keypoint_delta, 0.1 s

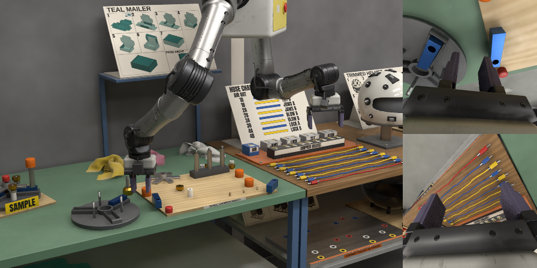R 423 451 1875, 6 100 3, -100 5 5, 94. L -204 600 1669, 0 100 0, 100 0 -6, 34. Base. Camera 672, 0 25 97, 100 2 0

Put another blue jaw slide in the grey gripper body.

R500500500 L533504505501500513502500490 B500500500
